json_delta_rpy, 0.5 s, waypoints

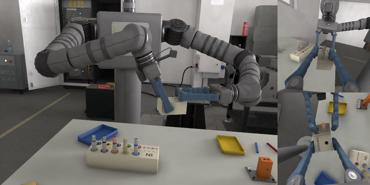R 485 94 124, -3 43 -90, 100 7 0, 59. L 493 148 164, 0 -100 0, -100 0 0, 40. Camera 1208 -94 378, -95 12 -28, 12 99 2

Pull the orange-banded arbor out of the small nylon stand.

{"right": {"position": {"x": 0.0, "y": -0.3, "z": 0.9}, "rotation": {"roll": 0.2, "pitch": 0.0, "yaw": 0.0}, "grip": 0.40}, "left": {"position": {"x": 0.0, "y": 0.3, "z": -0.1}, "rotation": {"roll": -0.5, "pitch": -0.1, "yaw": 0.0}, "grip": 0.02}}
